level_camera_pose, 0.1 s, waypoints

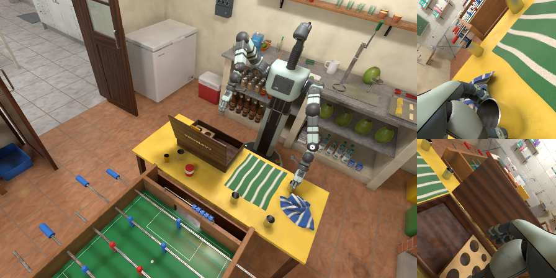R 201 963 1267, 0 100 0, -53 0 -85, 81, tips 13 -10 103, 18 89 104, 3 90 105, -11 90 102. L 651 1218 838, 1 100 0, 47 0 88, 43, tips 12 -12 105, 21 -67 106, 5 -69 105, -8 -34 51. Base. Camera 1281, 6 71 70, 100 -8 0
R550741567500600500447500415081t500500500i500500500m500500500r500500500 L663805459501600500547500588043t500500500i500500500m500500500r500500500 B500500500

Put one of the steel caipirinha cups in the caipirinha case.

L663805459501600500547500588028t503471492i498514497m500516496r500500499
